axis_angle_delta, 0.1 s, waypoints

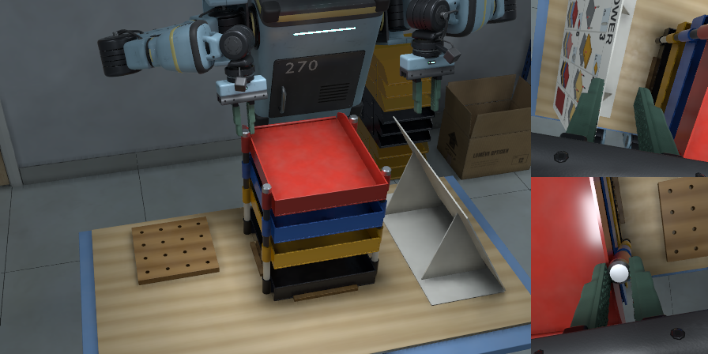R 400 -275 335, 27 1 -96, 5 -100 0, 19. L 524 121 417, 26 1 -97, 0 -100 -1, 30. Base. Camera 1754 -544 1240, -78 18 -60, 23 97 0

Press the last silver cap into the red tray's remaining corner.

right position: 0.1 0.1 0.3; rotation: -0.15 0.94 0.30 0.4; gripper: 0.0
left position: 0.1 -0.1 0.1; rotation: -0.47 -0.15 -0.87 0.9
base: 0.0 0.1 0.0
